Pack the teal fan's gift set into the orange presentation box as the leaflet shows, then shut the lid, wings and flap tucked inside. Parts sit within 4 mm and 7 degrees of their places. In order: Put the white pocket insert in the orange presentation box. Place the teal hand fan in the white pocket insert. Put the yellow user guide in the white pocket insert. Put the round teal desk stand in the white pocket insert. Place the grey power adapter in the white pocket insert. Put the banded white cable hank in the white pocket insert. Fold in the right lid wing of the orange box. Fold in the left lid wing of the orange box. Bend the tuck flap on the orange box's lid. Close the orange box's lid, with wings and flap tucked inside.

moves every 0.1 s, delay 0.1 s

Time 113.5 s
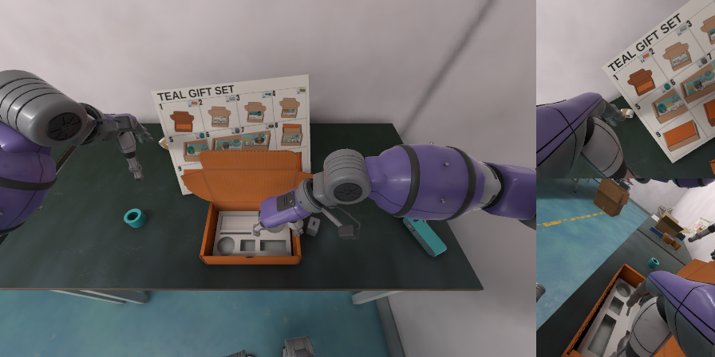C553 R509613293499600499400499499052t515501624i515592625m506544574r490540566e603552277 L425584328500600500520500402096t515512623i521394624m504394625r487393622e390563245 E489553

R566500507500498500500
R567501507501496501500
R567501508501493502500
R565502509502491504500
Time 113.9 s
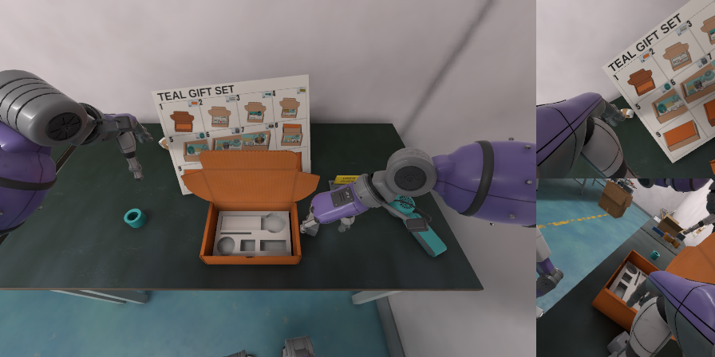C553 R536613296498600500400498494052t515501624i515592625m506544574r490540566e617537262 L425584328500600500520500402096t515512623i521394624m504394625r487393622e390563245 E489553

R566502511502490505500
R565503511502489505500
R564503512502489505500
R565505513502488505500
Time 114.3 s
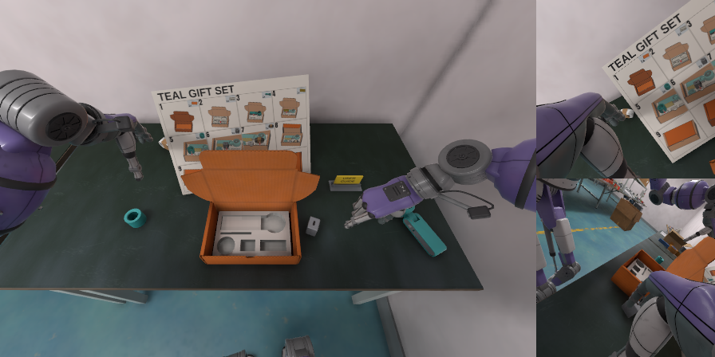C553 R563614301490599502403491479052t515501624i515592625m506544574r490540566e620529254 L425584328500600500520500402096t515512623i521394624m504394625r487393622e391563245 E489553

R565506514502488505500
R562508515502488506500
R558509516501489505500
R548509514501490504500e490519520
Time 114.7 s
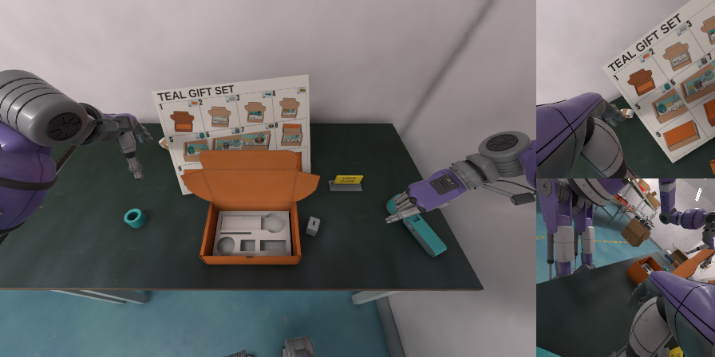C553 R588616307481598503408483464052t515501624i515592625m506544574r490540566e619534257 L425584328500600500520500402096t515512623i521394624m504394625r487393622e390563245 E489553

R535508511501492502500
R520505507500495501500
R508504502
hold
